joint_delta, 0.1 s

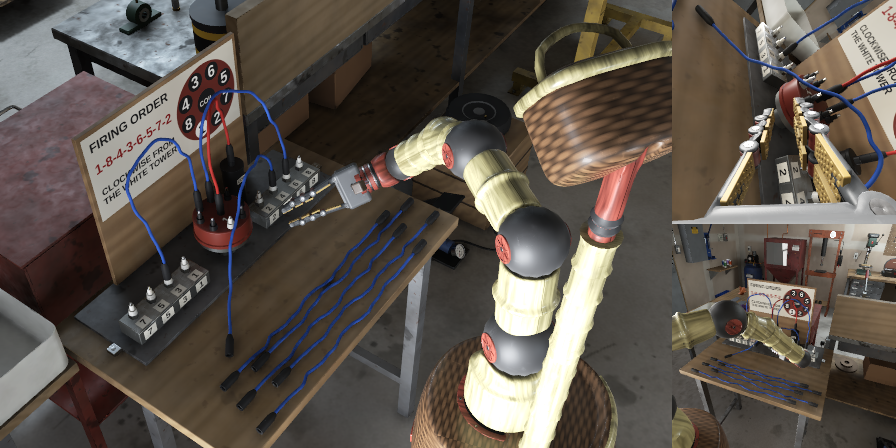R joints 53 7 70 61 78 73 -9, 584 -310 139, 78 52 -35, 56 -32 76, 25. Torso joints 170. Base. Camera 52 937 1440, 23 -67 -70, -95 -32 0

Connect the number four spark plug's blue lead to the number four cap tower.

R470474509489411509375500 B500500500
